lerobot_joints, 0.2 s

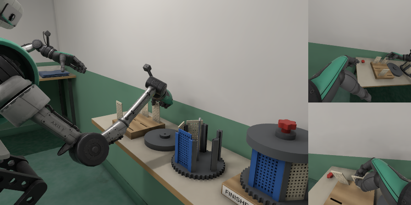R joints 43 19 -6 90 48 -68 34, 663 -162 123, 12 72 -68, 99 -16 0, 0, tips 15 37 124, 24 52 125, 6 52 125, -10 40 61, -20 39 55. L joints -14 81 39 121 112 -51 39, 473 242 262, -1 -76 -64, -100 0 2, 96, tips 15 12 123, 21 -106 124, 4 -106 125, -13 -107 122, -28 -104 102. Torso joints 191. Base. Camera -35 -868 413, 67 69 -28, 71 -70 -1
{"right_j1.pos": 43.2, "right_j2.pos": 19.2, "right_j3.pos": -5.6, "right_j4.pos": 89.7, "right_j5.pos": 47.9, "right_j6.pos": -68.3, "right_j7.pos": 33.9, "right_grip.pos": 0, "right_thumb_x.pos": 15.4, "right_thumb_y.pos": 37.1, "right_thumb_z.pos": 123.8, "right_index_x.pos": 23.8, "right_index_y.pos": 52.1, "right_index_z.pos": 125.0, "right_middle_x.pos": 6.5, "right_middle_y.pos": 52.4, "right_middle_z.pos": 125.0, "right_ring_x.pos": -9.6, "right_ring_y.pos": 40.1, "right_ring_z.pos": 61.0, "right_little_x.pos": -20.5, "right_little_y.pos": 39.1, "right_little_z.pos": 54.9, "left_j1.pos": -13.7, "left_j2.pos": 81.0, "left_j3.pos": 38.7, "left_j4.pos": 120.8, "left_j5.pos": 111.6, "left_j6.pos": -51.5, "left_j7.pos": 39.5, "left_grip.pos": 100, "left_thumb_x.pos": 15.1, "left_thumb_y.pos": 12.0, "left_thumb_z.pos": 123.1, "left_index_x.pos": 21.1, "left_index_y.pos": -105.7, "left_index_z.pos": 124.2, "left_middle_x.pos": 4.0, "left_middle_y.pos": -106.3, "left_middle_z.pos": 125.3, "left_ring_x.pos": -12.5, "left_ring_y.pos": -106.9, "left_ring_z.pos": 121.6, "left_little_x.pos": -28.1, "left_little_y.pos": -104.4, "left_little_z.pos": 102.2, "t1.pos": 191.0, "forward.pos": 0.0, "left.pos": 0.0, "turn_left.pos": 0.0}

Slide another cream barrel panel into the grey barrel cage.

{"right_j1.pos": 45.5, "right_j2.pos": 20.1, "right_j3.pos": -5.2, "right_j4.pos": 90.9, "right_j5.pos": 48.3, "right_j6.pos": -71.4, "right_j7.pos": 35.6, "right_grip.pos": 0, "right_thumb_x.pos": 16.3, "right_thumb_y.pos": 44.3, "right_thumb_z.pos": 121.4, "right_index_x.pos": 22.8, "right_index_y.pos": 48.1, "right_index_z.pos": 123.4, "right_middle_x.pos": 5.8, "right_middle_y.pos": 49.4, "right_middle_z.pos": 123.7, "right_ring_x.pos": -9.6, "right_ring_y.pos": 40.1, "right_ring_z.pos": 58.0, "right_little_x.pos": -20.5, "right_little_y.pos": 39.1, "right_little_z.pos": 52.9, "left_j1.pos": -13.7, "left_j2.pos": 81.0, "left_j3.pos": 38.7, "left_j4.pos": 120.8, "left_j5.pos": 111.5, "left_j6.pos": -51.5, "left_j7.pos": 39.5, "left_grip.pos": 100, "left_thumb_x.pos": 15.0, "left_thumb_y.pos": 11.9, "left_thumb_z.pos": 123.1, "left_index_x.pos": 21.1, "left_index_y.pos": -105.6, "left_index_z.pos": 124.2, "left_middle_x.pos": 4.0, "left_middle_y.pos": -106.2, "left_middle_z.pos": 125.3, "left_ring_x.pos": -12.6, "left_ring_y.pos": -106.9, "left_ring_z.pos": 121.5, "left_little_x.pos": -28.1, "left_little_y.pos": -104.4, "left_little_z.pos": 102.2, "t1.pos": 191.0, "forward.pos": 0.0, "left.pos": 0.1, "turn_left.pos": 0.0}
